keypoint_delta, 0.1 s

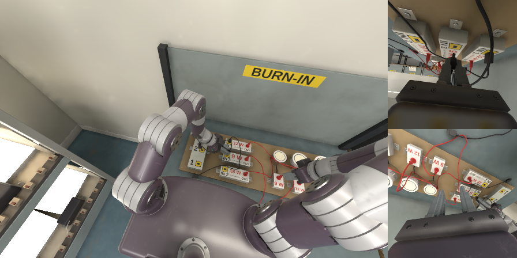R 402 630 182, -8 98 20, -94 -1 -35, 36. L 189 795 363, 75 63 -19, 26 -1 97, 13. Base. Camera 891, 0 84 54, 100 0 0

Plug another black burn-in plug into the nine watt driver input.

R500500500 L502502500496501487502501512
